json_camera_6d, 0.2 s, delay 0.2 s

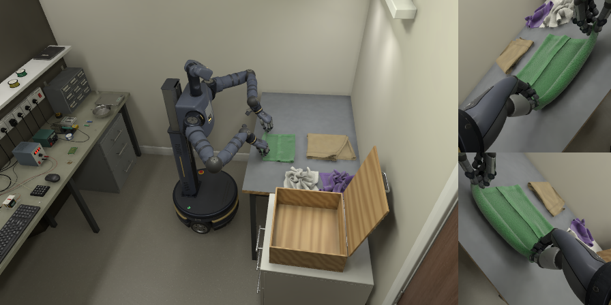R 204 3 2168, 6 74 67, 98 -16 8, 1, tips 15 48 124, 18 63 126, 3 65 125, -13 55 122, -27 58 109. L 249 -156 2340, 6 74 67, -86 -30 42, 0, tips 15 -52 122, 20 -67 126, 3 -62 124, -12 -57 122, -28 -59 110. Base. Camera 1517, -7 -74 -67
{"right": {"position": [0.204, 0.003, 2.168], "rotation": [-0.166, -0.653, 0.739, 0.984, -0.156, 0.083], "gripper": 0.001, "thumb": [0.015, 0.048, 0.124], "index": [0.018, 0.063, 0.126], "middle": [0.003, 0.065, 0.125], "ring": [-0.013, 0.055, 0.122], "little": [-0.027, 0.058, 0.109]}, "left": {"position": [0.249, -0.156, 2.340], "rotation": [-0.513, 0.597, -0.617, -0.856, -0.304, 0.417], "gripper": 0.000, "thumb": [0.015, -0.052, 0.122], "index": [0.020, -0.067, 0.126], "middle": [0.003, -0.062, 0.124], "ring": [-0.012, -0.057, 0.122], "little": [-0.028, -0.059, 0.110]}, "base": [0.000, 0.000, 0.000]}

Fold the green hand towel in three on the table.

{"right": {"position": [0.210, 0.002, 2.165], "rotation": [-0.166, -0.653, 0.739, 0.984, -0.157, 0.082], "gripper": 0.000, "thumb": [0.020, 0.083, 0.103], "index": [0.020, 0.036, 0.116], "middle": [0.005, 0.054, 0.120], "ring": [-0.013, 0.055, 0.122], "little": [-0.027, 0.058, 0.109]}, "left": {"position": [0.254, -0.157, 2.337], "rotation": [-0.512, 0.597, -0.617, -0.856, -0.302, 0.419], "gripper": 0.000, "thumb": [0.020, -0.083, 0.103], "index": [0.020, -0.042, 0.117], "middle": [0.004, -0.053, 0.121], "ring": [-0.012, -0.057, 0.122], "little": [-0.028, -0.059, 0.110]}, "base": [0.000, 0.000, 0.000]}
